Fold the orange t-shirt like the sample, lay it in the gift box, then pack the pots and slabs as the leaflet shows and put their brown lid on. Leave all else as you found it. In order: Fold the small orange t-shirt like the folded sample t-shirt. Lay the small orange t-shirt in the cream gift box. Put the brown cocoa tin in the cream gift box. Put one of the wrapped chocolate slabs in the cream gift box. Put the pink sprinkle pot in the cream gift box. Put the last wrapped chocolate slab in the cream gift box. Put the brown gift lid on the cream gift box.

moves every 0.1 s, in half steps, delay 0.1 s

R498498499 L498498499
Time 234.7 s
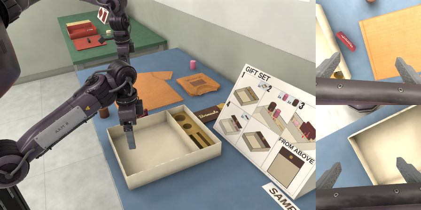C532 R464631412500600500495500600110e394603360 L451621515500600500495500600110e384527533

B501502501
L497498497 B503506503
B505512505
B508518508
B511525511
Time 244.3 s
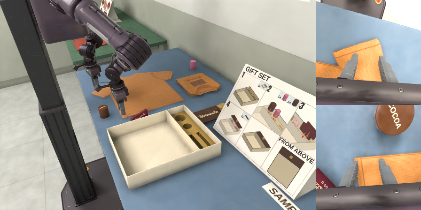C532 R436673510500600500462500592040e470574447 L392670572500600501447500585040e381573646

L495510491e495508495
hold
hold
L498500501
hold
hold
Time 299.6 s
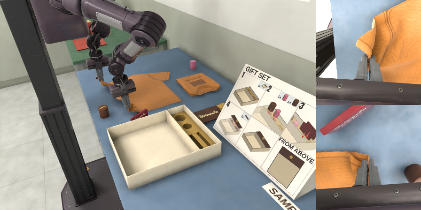C532 R444667510507600503408508462002e482561456 L402658565498600499593503538003e417562635

R489508497501500498500e489514489 L477534492e465540501
R493506498501500496500e489512489 L484526494e471528502
R496504499e493508491 L491516496e482516503
Le490504503
hold
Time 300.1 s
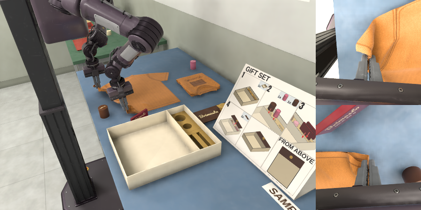C532 R442669509509600503408510462002e480563453 L398665564499600499593501538003e412569636

L498500501
hold
hold
hold
hold
R499498498 L500494500
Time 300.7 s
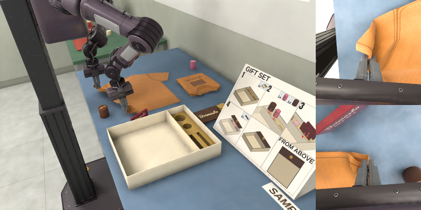C532 R442669510509600503408510462002e480563454 L398665564499600499593501538003e411569636

R500496500501500502500 L503486503
R500494500499500504500 L508478506
R502492501497500505500 L510474507501500502500
R505492503497500505500 L515470510
R505492503497500505500 L518468514501500502500
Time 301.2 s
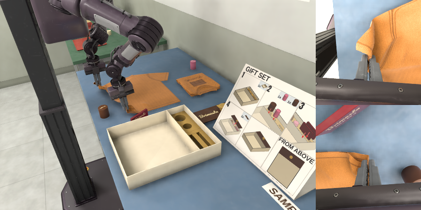C532 R442668510506600502408506462002e480562453 L400660565498600499593502538003e412566638

R504492501498500507500 L518470514499500504500
R505494503498500507500 L520474513
R505496503498500507500 L523478514499500504500
R505496503496500507500 L523482514499500504500
R507498504496500509500 L525486516498500507500
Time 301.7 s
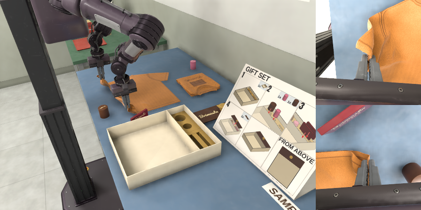C532 R444666510500600500407500462002e481561454 L406653569495600498592505538003e412560641

R507500504495500512500 L528488517496500509500e497470513
R507500504495500512500 L530488517496500509500
R507498504495500512500 L532488516496500509500
R508498506495500512500 L532490516496500509500
R507498504495500512500 L532492518496500507500
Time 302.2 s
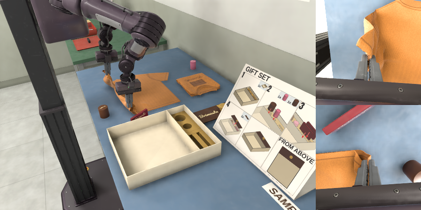C532 R447666511490599496408489462002e482560456 L414650573487599495592514537003e411554644

R507498504495500512500 L530494519496500507500
R507498504495500512500 L530498517496500509500
R507500502495500512500 L530502517497500511500
R507502502495500512500 L530506517497500511500
R507502504495500512500 L530510517494500510500
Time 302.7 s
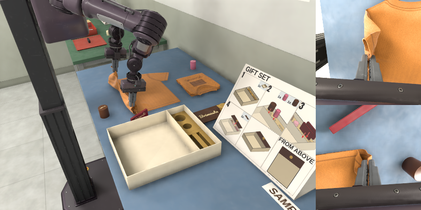C532 R449666513477597491410476463002e484560460 L424649579477597491590524537003e412551644

R507502502495500512500 L529512515494500510500
R505504503495500512500 L529514515495500512500
R505506503495500512500 L529518515497500511500
R504506501494500510500 L525520514496500509500
R505506503496500509500 L522520512496500509500
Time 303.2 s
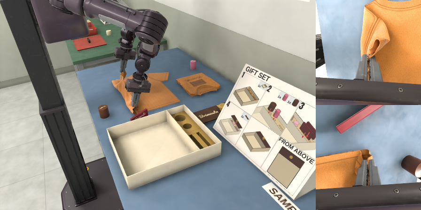C532 R451667514468594487413465465002e484560463 L432653582468594487587534535003e415552642

R505504503496500509500 L520520513496500509500e527506478
R503504503496500509500 L520522511496500507500
R505504503498500507500 L520524511498500507500
R504506501498500507500 L515526510498500507500
R504506501498500507500 L515530510498500507500
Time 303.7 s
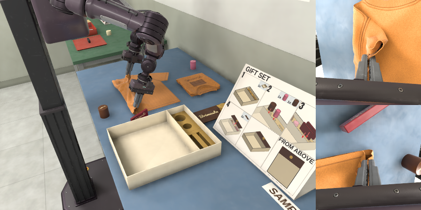C532 R453669514460590484417457466002e484562467 L438659586460590484584543534003e420554637

R502506501498500507500 L515532508497500505500
R502506501497500505500 L512530505497500505500
R500506500497500505500 L510528506499500504500
R500504500 L505522505499500502500
R500502500499500502500 L502514501
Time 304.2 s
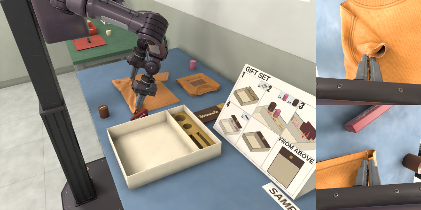C532 R455671515454587482419451467002e484564471 L442669588455587482581549533003e425560629

L500506500500500500500
hold
R498500499
hold
hold
R500500500501500498500 L499502502
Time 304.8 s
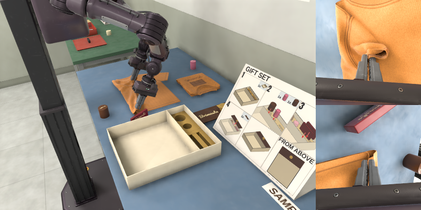C532 R455672515454587481420450467002e484564471 L443670588454587482581549533003e425560628

R501502502501500496500 L501506504501500498500
R501502502503500495500 L503508503503500495500
R501502502503500495500 L503506503503500495500
R502504499502500493500 L501506504503500495500
R500504500502500493510 L501506504503498495509
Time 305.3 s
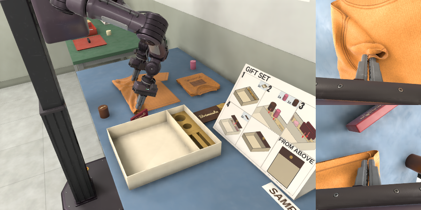C532 R456672516457589483418454466002e484564470 L444672589457589483582546534003e425561629

L501502502
L500500500499500498500
hold
L498498499
hold
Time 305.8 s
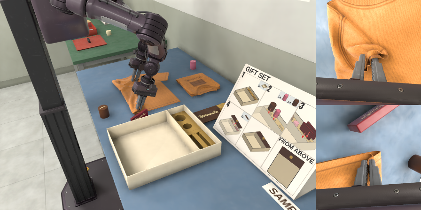C532 R456673516460590484417456466012e484564470 L444673590459590483583544534012e424561629

R498498499500500500497
hold
hold
hold
R500500500500500500503
hold
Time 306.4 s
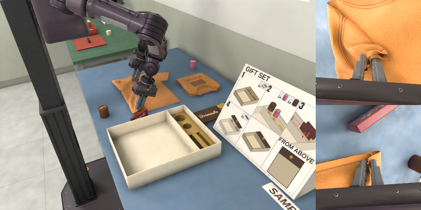C532 R456673515459590484417456466009e484564470 L444672590459590483583544534012e424561629

hold
hold
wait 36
R498498499500500500509 L498498501500500500509
hold
R498498501
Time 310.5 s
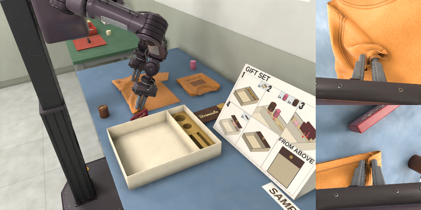C532 R456673515459590484417456466012e484564470 L444672590459590483583544534012e424561629

hold
hold
hold
R498500499500500500509 L498500499500500500509
hold
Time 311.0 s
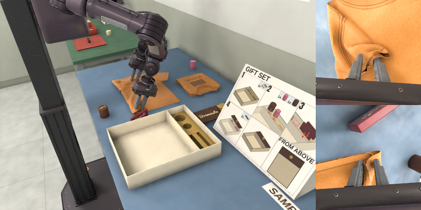C532 R456673516459590484417456466028e484564470 L444672590459590483583544534028e425561629

hold
R501498502501500498500 L501498502501500498500
R505498503503500495500 L505498503503500495500
R509498504502500491500 L509500504502500491500
R512500505503500489500 L510500507504500491500
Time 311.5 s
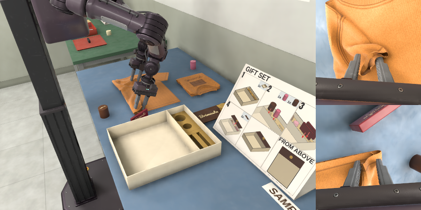C532 R457673516461591485416458466030e484564469 L445672590461591484584542535030e424561629

R517500508505500488500e504490499 L515500510505500488500
R521500509506500486500e506488498 L519500509506500486500
R524498510506500484500 L520500511506500486500
R524498510506500484500 L522500512506500486500
R528500511506500484500 L524498512504500486500
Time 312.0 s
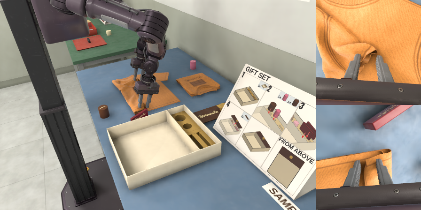C532 R463673518474596489411471464030e485561468 L451673593472595489588530536030e423559632

R529500513506500486500 L524498512504500486500
R530498512506500486500 L527498513506500486500e504490501
R530498512506500486500 L527498515506500486500
R530496512507500488500 L527496513505500488500
R531490514505500488500 L527494513505500488500
